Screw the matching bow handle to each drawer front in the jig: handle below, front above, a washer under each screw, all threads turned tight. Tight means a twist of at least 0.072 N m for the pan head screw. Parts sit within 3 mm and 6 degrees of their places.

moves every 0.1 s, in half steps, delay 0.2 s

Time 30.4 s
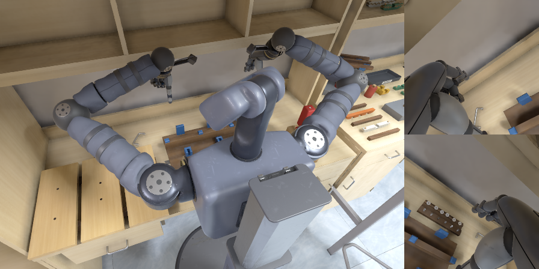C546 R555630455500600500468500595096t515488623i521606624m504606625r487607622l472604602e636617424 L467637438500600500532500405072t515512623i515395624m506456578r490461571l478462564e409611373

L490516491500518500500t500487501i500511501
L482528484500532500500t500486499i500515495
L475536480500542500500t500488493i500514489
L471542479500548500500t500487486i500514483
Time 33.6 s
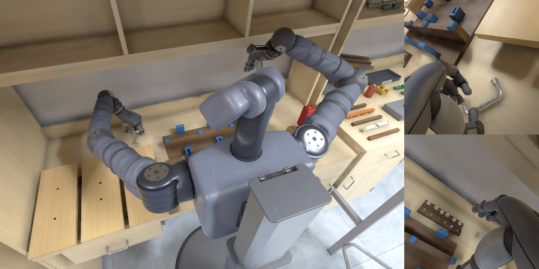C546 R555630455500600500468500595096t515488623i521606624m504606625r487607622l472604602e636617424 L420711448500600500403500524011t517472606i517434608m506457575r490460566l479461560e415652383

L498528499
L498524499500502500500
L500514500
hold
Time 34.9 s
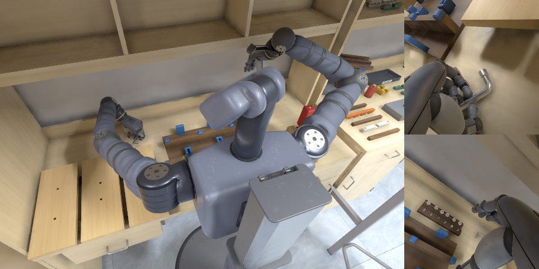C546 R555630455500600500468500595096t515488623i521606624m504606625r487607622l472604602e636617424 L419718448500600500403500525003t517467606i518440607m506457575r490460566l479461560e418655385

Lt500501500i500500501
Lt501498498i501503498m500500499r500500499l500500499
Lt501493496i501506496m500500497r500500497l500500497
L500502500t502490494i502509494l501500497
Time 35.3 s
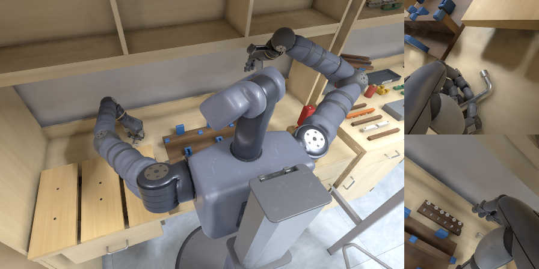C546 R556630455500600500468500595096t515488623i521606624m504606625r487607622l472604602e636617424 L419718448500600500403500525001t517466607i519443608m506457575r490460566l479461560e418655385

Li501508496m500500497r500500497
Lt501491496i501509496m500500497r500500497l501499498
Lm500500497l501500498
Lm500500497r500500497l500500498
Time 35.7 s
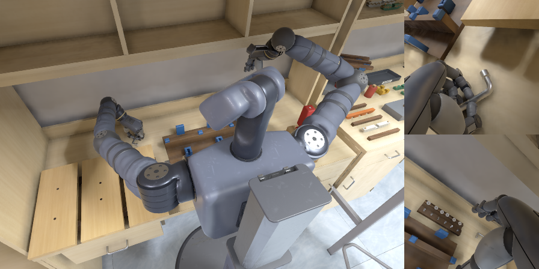C546 R555630455500600500468500595096t515488623i521606624m504606625r487607622l472604602e636617424 L419718448500600500403500525000t518464605i519444607m506457571r490460563l479460557e418655385

Li502509495m500500497r500500497l500500498
L500498500
L500488500m500500497r500499497l500499498
L500474500
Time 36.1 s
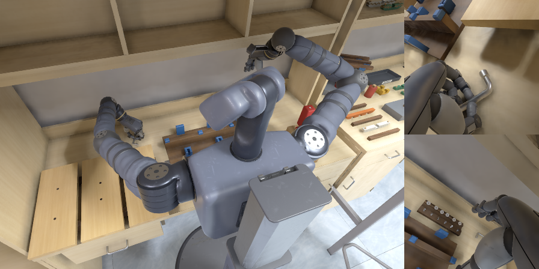C546 R555630455500600500468500595096t515488623i521606624m504606625r487607622l472604602e636617424 L419718448500600500403500525000t518464605i519445607m506456567r490460559l479460554e418655385

L502452501m500500497l500499498
L506436500500498500500
L523426498500496500500m500499498r499499499l500499499e473470480
L545424496500494500500e470470475
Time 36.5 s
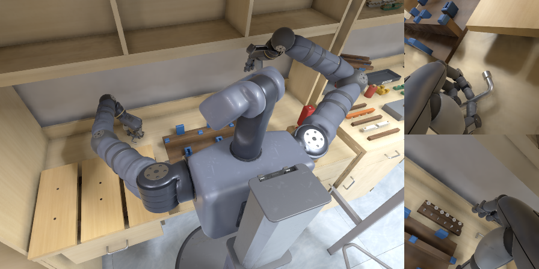C546 R555630455500600500468500595096t515488623i521606624m504606625r487607622l472604602e636617424 L419713448500600500403500525000t518463605i520445608m507456564r490459557l478459552e416653384

L569422493500492500500e471474471
L586424492501490498500r500498499e476478474
L599432489501488498500
L607444490500488500500
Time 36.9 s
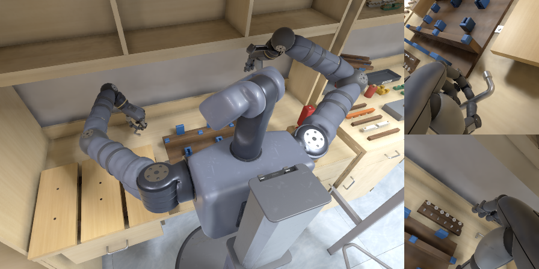C546 R555630455500600500468500595096t515488623i521606624m504606625r487607622l472604602e636617424 L431695447499600500402499520000t518463605i520445608m506455563r490458556l478458551e409646377

L614458487498488499500
L616468488499486498500e503494505
L618478488501486498500e507496510
L620484489501486498500e513496518
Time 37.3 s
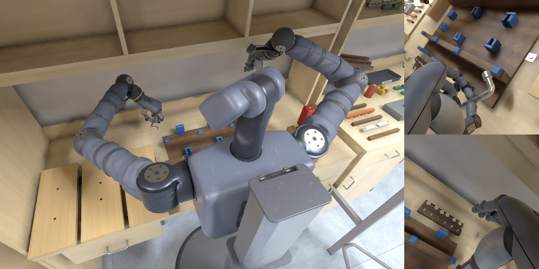C546 R555630455500600500468500595096t515488623i521606624m504606625r487607622l472604602e636617424 L453684444499600500401499511000t518463605i520445608m506455563r490457556l478458551e408644377

L622488488501486498500e520500525
L620492487501484498500e525498530
L620496489501484498500e531496536
L620500489500486500500e540496543
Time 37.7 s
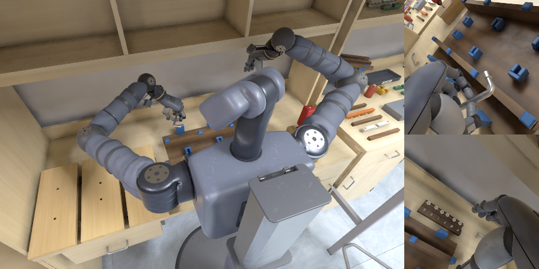C546 R555630455500600500468500595096t515488623i521606624m504606625r487607622l472604602e636617424 L476681442499600500400499502000t518463605i520445608m506455563r490457556l478458551e411643380

L620502487500486500500e543492544
L620504487501486498500i501510494
L620508489501486498500
L620512489501486498500
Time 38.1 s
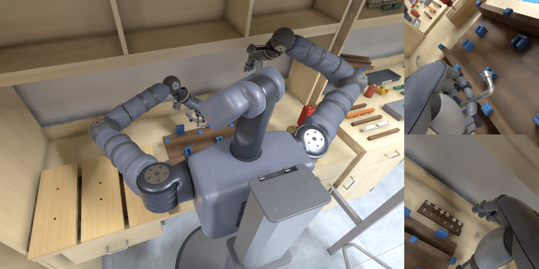C546 R555630455500600500468500595096t515488623i521606624m504606625r487607622l472604602e636617424 L501681440499600500400499492000t518463605i520445608m506455563r490457556l478458551e419642389

L620518489501484498500
L618522488500484500500e578492546
L614532487500486500500
L610544488502488501500
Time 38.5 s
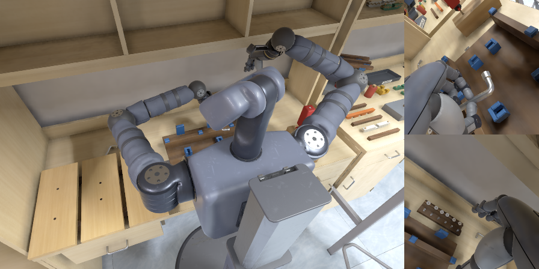C546 R555630455500600500468500595096t515488623i521606624m504606625r487607622l472604602e636617424 L530684437500600500402500480000t517463605i519445608m506455563r490457556l478458551e437641402

L603556490502488499500
L594560492501488498500
L564562494501492498500
L532560497500494500500e532552497
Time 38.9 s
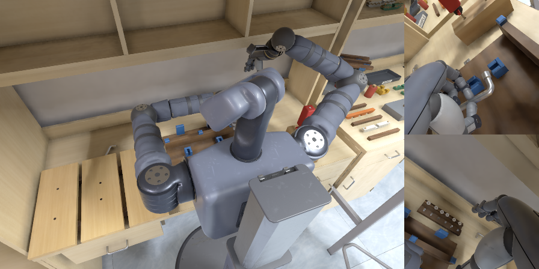C546 R555630455500600500468500595096t515488623i521606624m504606625r487607622l472604602e636617424 L551692435499600500404499472000t517463605i519445608m506455563r490457556l478458551e451643407

L508540500e510544493
Le502522494
Lt502492497i502510493
hold
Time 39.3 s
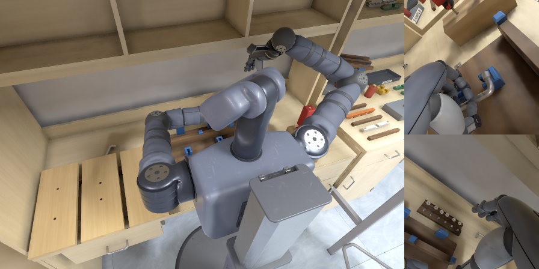C546 R555630455500600500468500595096t515488623i521606624m504606625r487607622l472604602e636617424 L560704434500600499405499468000t517463605i519445608m506455563r490457556l478458551e460652408

L500502500504500501500
L498506499513500504500t501493498i501509494
L499512498525502507500t501494498e501512498
L499518498534502512500i501508494e505538491
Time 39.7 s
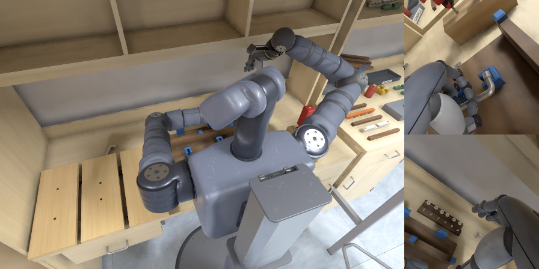C546 R555630455500600500468500595096t515488623i521606624m504606625r487607622l472604602e636617424 L560704434499600501405500467000t518463606i520445608m506455563r490457556l478458551e460653407

L499524498538500513500e510554486
L501526498533500509500e509556482
L501530498523500507500i501507495e509554482
L502530501i501507496e509542484
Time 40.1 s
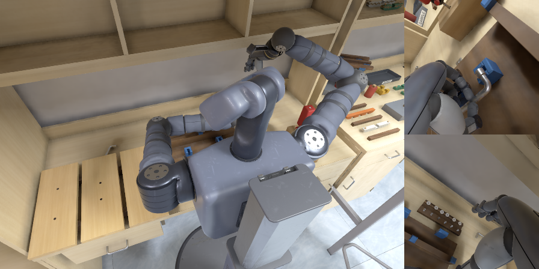C546 R555630455500600500468500595096t515488623i521606624m504606625r487607622l472604602e636617424 L560708435491596526405500468000t518465607i519445607m506455563r490457556l478458551e461662405

L503530503504500501500t500494497i501505497e508536486
L503518503502500501500t500498499i501502500e507522490
Lt500500499i500499500
Lt501502500i500498500
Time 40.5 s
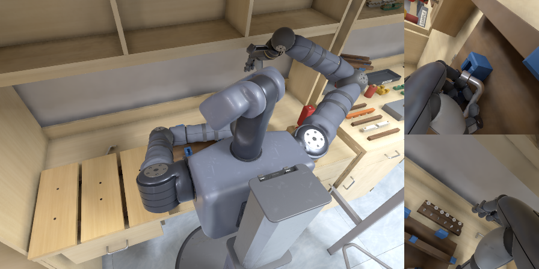C546 R555630455500600500468500595096t515488623i521606624m504606625r487607622l472604602e636617424 L560714435490594533405501468001t518466607i519445606m506455563r490457556l478458551e463670402

Lt500503500i499497500
Li500498500
hold
Li500499500
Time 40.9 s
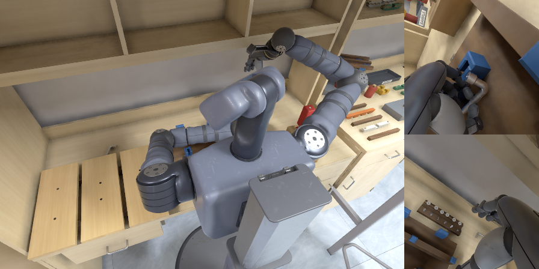C546 R555630455500600500468500595096t515488623i521606624m504606625r487607622l472604602e636617424 L560714436489594533405500468003t518467606i519443606m506455563r490457556l478458551e463670402

hold
Lt501502502
hold
Lt500497501i500503501m500501512r500503510l501503509
Lt500496500
Lt500495500i500504501
Lt500500499r500500503
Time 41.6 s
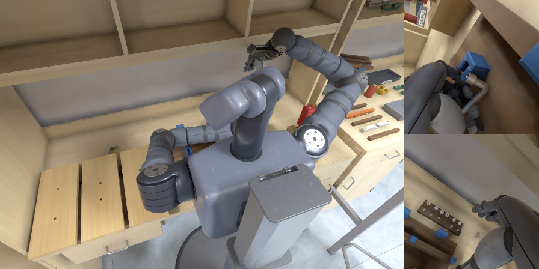C546 R555630455500600500468500595096t515488623i521606624m504606625r487607622l472604602e636617424 L560714435489594533405500468004t518468607i519442607m507456565r490458558l478459553e463670402

Lt500498498i500503498m500500499r500500501l500500499
Lt501494496i501506496m500500497r500500497l500500497
Lt501490495i501508495l501500497
L498490499m500500497l501499497
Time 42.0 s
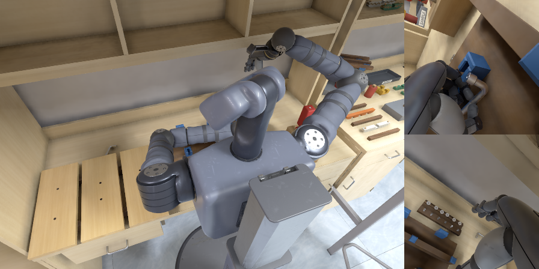C546 R555630455500600500468500595096t515488623i521606624m504606625r487607622l472604602e636617424 L560714435489594533405500468001t517466606i519445608m507457574r490460566l479461560e463670402

L498478499501498496500t501490495i502509495m500500497r500500497l501499497
L500470500504498487500t501491496i502508496m500500497
L502470501506500479500t500494498i501505498m500500497r500500497l500500498
L506468502509500469500t500493497i500506497m500500497r500500497l500500498
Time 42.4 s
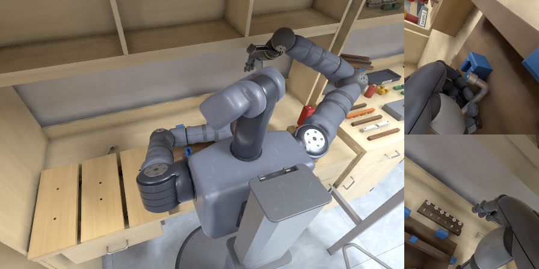C546 R555630455500600500468500595096t515488623i521606624m504606625r487607622l472604602e636617424 L560712435490594533405501468000t518465606i519445607m507456570r490460562l479460556e462669402

L513468504513500464500i501507496m500500497l500500498
L524478509512500466500t501491496i501508495m500500497r500499497l500499498
L534490512511500470500t502490495i502509494m500500497
L531504509509500478500i502510494m500499498l500499499
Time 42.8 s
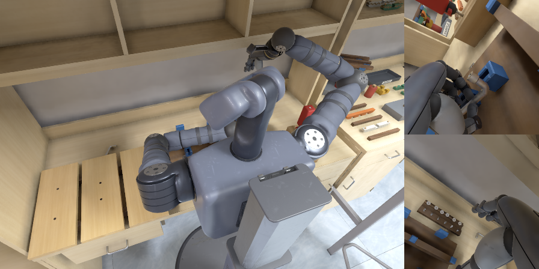C546 R555630455500600500468500595096t515488623i521606624m504606625r487607622l472604602e636617424 L562706436509592539408523468000t517465606i519445608m507456566r490460559l479460553e456674398

L519514506506500485500r500499499l500499499
L508522502502500494500t501490495i500510494m500499499
L502526501499500502500
L500532500498500508500r499498499
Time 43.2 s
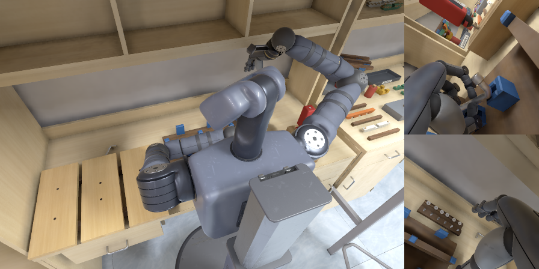C546 R556630455500600500468500595096t515488623i521606624m504606625r487607622l472604602e636617424 L569706438524586545413540470000t518464606i525446608m507456563r490459557l478459551e458682393

L498538499497500510500t503493498i495507496r499499500
L499526502498500506500t502499501i497502499r500501500
Lt500505501i502496501r501501500
Lt500508503i502490502m500501505r501502503l500502504
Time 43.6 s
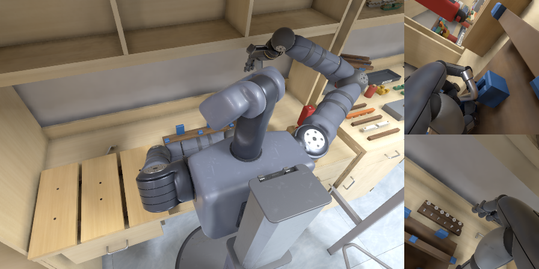C546 R555630455500600500468500595096t515488623i521606624m504606625r487607622l472604602e636617424 L569711438522587544412537470000t517459604i523450605m507455563r490457556l478458551e459683392

Lt500506502i500490501m500501506r500502503
Lt500503501r500502503l500500503
Lt500501500i497497501m500500504r500500502l500500502
Lr500500502
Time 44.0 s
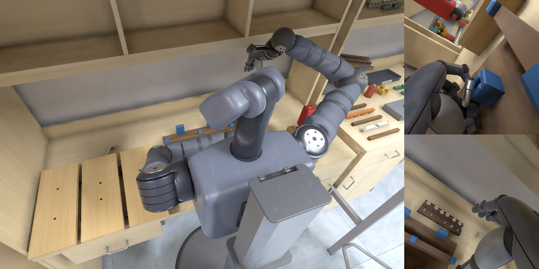C546 R555630455500600500468500595096t515488623i521606624m504606625r487607622l472604602e636617424 L569712438521587544412536470002t517466606i524441607m507456567r491460559l478460554e459683392

Li498500500r500500502
Lr500500502l501500501
hold
hold
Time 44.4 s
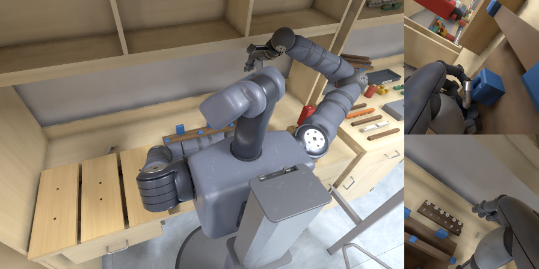C546 R555630455500600500468500595096t515488623i521606624m504606625r487607622l472604602e636617424 L569712438521587544412536470005t517467606i521438608m507456571r491460561l478460556e459683392

Lt500504500i499496500m500500502r500500502l500500501
Li498496500m500500503l500501502
Lr499500502l500501503
Li498499500r499500502l500500502
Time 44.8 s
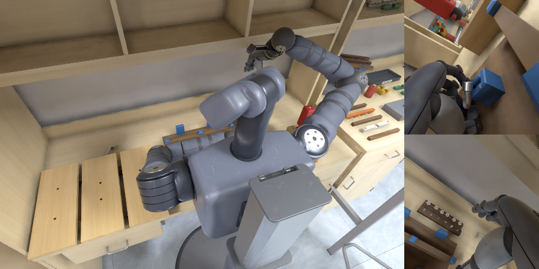C546 R555630455500600500468500595096t515488623i521606624m504606625r487607622l472604602e636617424 L569712438521587544412536470008t517469606i520437608m507456572r491460563l479460557e459683392

Ll500500501
hold
Lt500501500m499500501
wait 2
L499496502490502505500
L499494504483504510500
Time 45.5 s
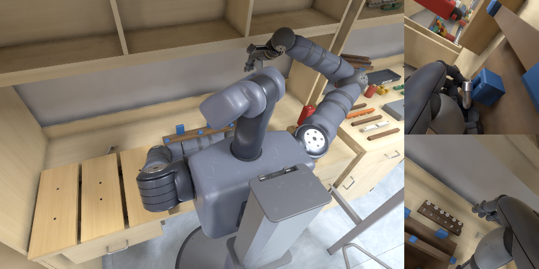C546 R555630455500600500468500595096t515488623i521606624m504606625r487607622l472604602e636617424 L569712438521587544412536470011t517472606i518435608m506456574r490460565l478461559e459683392

L500490506478504512500
L500490506473504513500
L500488506473506515500
L498488506473506515500
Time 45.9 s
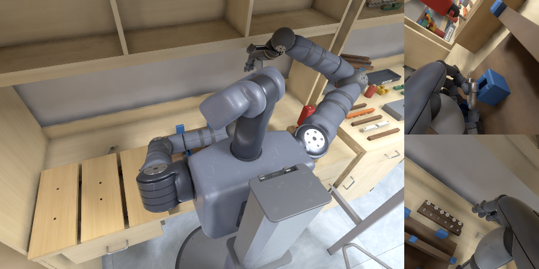C546 R555630455500600500468500595096t515488623i521606624m504606625r487607622l472604602e636617424 L568710439514595529408524468011t517472606i518435608m506456574r490460565l478461559e461674399

L498490506473506515500
L500490506473506515500e529456523
L501490504476506512500
L499492502481504509500
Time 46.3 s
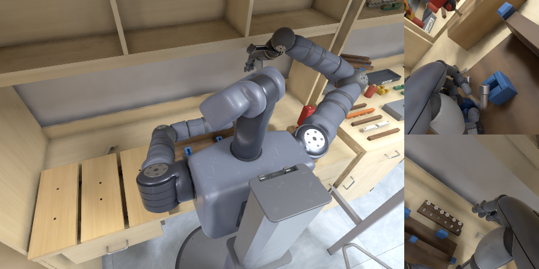C546 R555630455500600500468500595096t515488623i521606624m504606625r487607622l472604602e636617424 L568709439506599511406509469011t517472606i518435608m506456574r490460565l478461559e465666404

L500496500488502505500
hold
hold
Lt501496500i500504500
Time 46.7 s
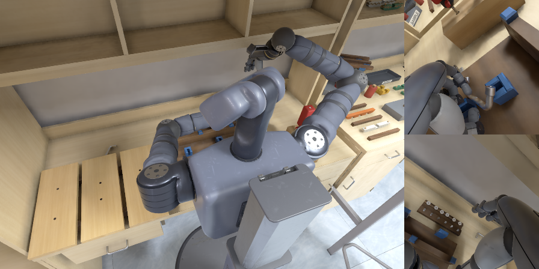C546 R555630455500600500468500595096t515488623i521606624m504606625r487607622l472604602e636617424 L568708439500600499404500470011t517472606i518435608m506456574r490460565l478461559e470661406

Lt501495500i500505500
Li500505500
Li500505500
Lt500498500i501505500
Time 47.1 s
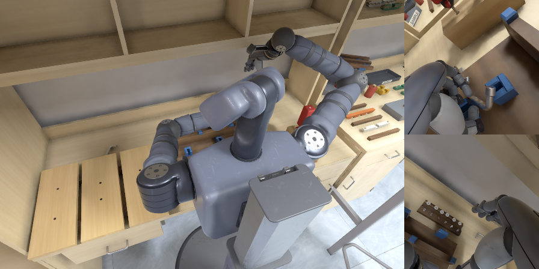C546 R555630455500600500468500595096t515488623i521606624m504606625r487607622l472604602e636617424 L568708439500600500404500470006t518468606i518438608m506456574r490460565l478461559e470661406

Li501505500
Lt500497500i501505500
Lt500497500i500505500
Lt500497500i500505500
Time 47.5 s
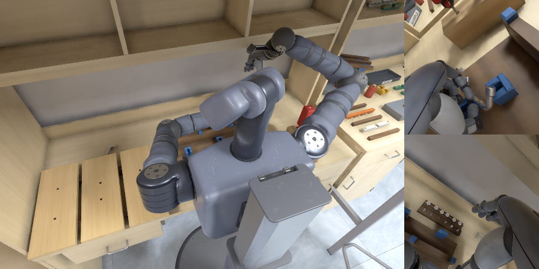C546 R555630455500600500468500595096t515488623i521606624m504606625r487607622l472604602e636617424 L568708439500600500404500470000t518465606i519444608m506456574r490460565l478461559e470661406

Lt500497500
Lt499497500
Lt499496500i500501499
Lt500496500
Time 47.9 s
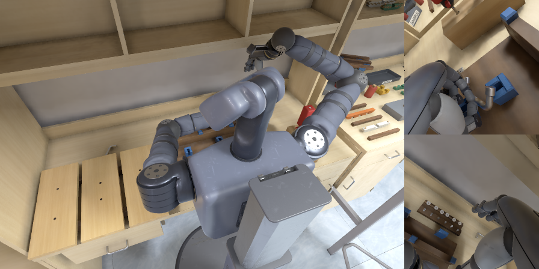C546 R555630455500600500468500595096t515488623i521606624m504606625r487607622l472604602e636617424 L568708439500600500404500470000t518462607i519448609m506456574r490460565l478461559e470661406

Lt500499499i500502499
Lt501499498i501504498m500500498r500499499l501500499
L500496500m500500497r500499498l501500497
L498478499m500500497r500500497
L500456500t500498499m500500497r500500497
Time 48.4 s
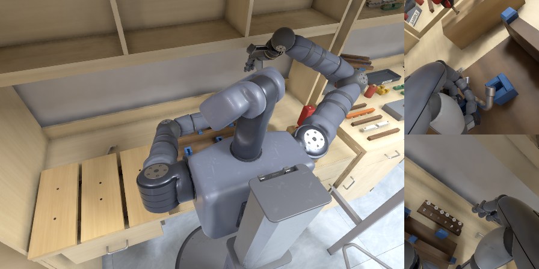C546 R555630455500600500468500595096t515488623i521606624m504606625r487607622l472604602e636617424 L568708439500600500404500470000t517461606i519449608m506456573r490460565l479461559e470661406

L500438500m500500497r500499498l500499498e496444515
L499428498r500499498e492426519
L492418498e487414517
L481422494e476428510
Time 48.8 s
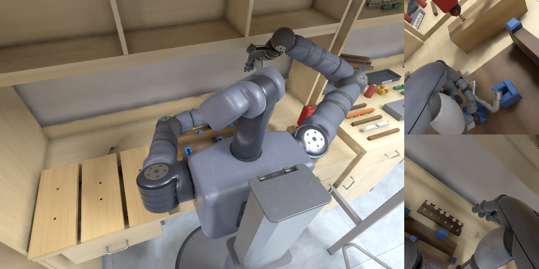C546 R555630455500600500468500595096t515488623i521606624m504606625r487607622l472604602e636617424 L568700439500600500404500470000t518461606i520450608m506456570r490460562l479460556e469655408

L449458483e447468497
L419504472e417508484
L415526471i500501499e412520479
L432528476e435518481
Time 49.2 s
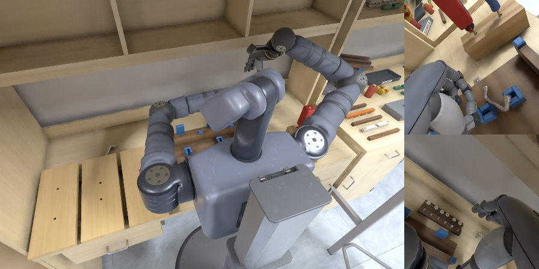C546 R556630455500600500468500595096t515488623i521606624m504606625r487607622l472604602e636616424 L561686437500600500405500470000t517461606i520450608m506456569r490459561l479460555e458643409

L464516487499500502500
hold
hold
hold
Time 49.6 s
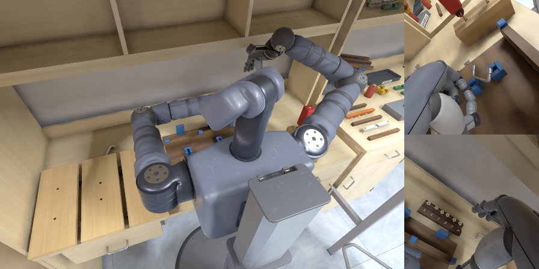C546 R555630455500600500468500595096t515488623i521606624m504606625r487607622l472604602e636617424 L549690433500600500405500470000t517461606i519449608m506456569r490459561l479460555e449645406

B500500499
B500500492
B500500478
R502500499 Lt500499499 B500500462
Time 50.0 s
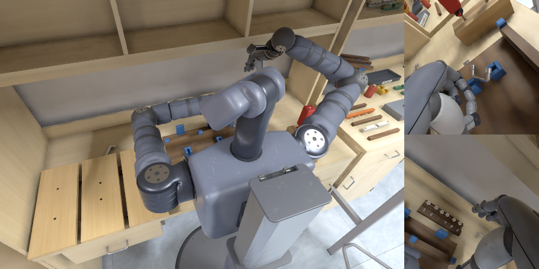C546 R555630455500600500468500595096t515488623i521606624m504606625r487607622l472604602e636617424 L549690433500600500405500470000t517461606i519449608m506456569r490459561l479460555e449645406

B500500448
R505500497 L504500499 B500500438
B500500430
R502498499 B500500427
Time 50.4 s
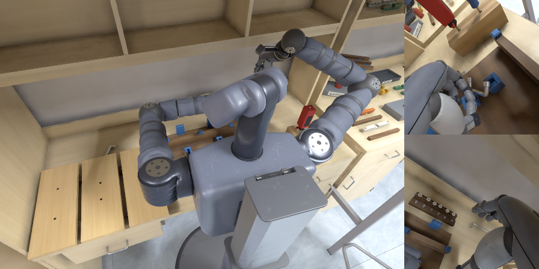C546 R568630452500600500477500597096t515488623i521606624m504606625r487607622l472604602e645617413 L559690431500600500402500480000t517461606i519449608m506456569r490459561l479460555e457645414

B500500427
B500500431
B500500439
B500500450
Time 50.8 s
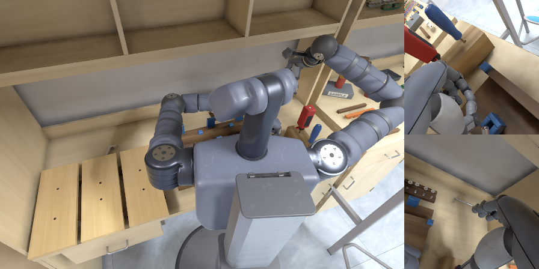C546 R596630441500600500501500600096t515488623i521606624m504606625r487607622l472604602e663617381 L582690422500600500400500503000t517461606i519449608m506456569r490459561l479460555e481645431

R496500501 Lt500498500i500502499 B500500463
B500500478
L496500501
R497500503 L495500503
